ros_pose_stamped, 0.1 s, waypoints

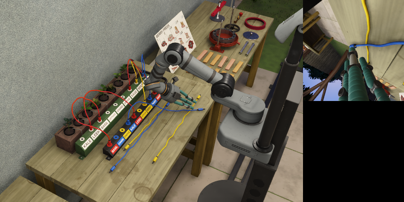R 391 -91 56, -61 -52 -60, 46 38 -80, 28. Base. Camera -121 1398 1417, 35 -67 -66, -87 -49 3
pose: {position: {x: 0.3911, y: -0.0912, z: 0.0563}, orientation: {x: -0.379, y: -0.809, z: 0.408, w: 0.189}}
gripper: {position: 0.0281}
base: {forward: 0.0000, left: 0.0000, turn_left: 0.000}

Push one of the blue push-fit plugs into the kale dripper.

pose: {position: {x: 0.3885, y: -0.0950, z: 0.0539}, orientation: {x: -0.375, y: -0.810, z: 0.409, w: 0.188}}
base: {forward: 0.0000, left: 0.0003, turn_left: 0.000}
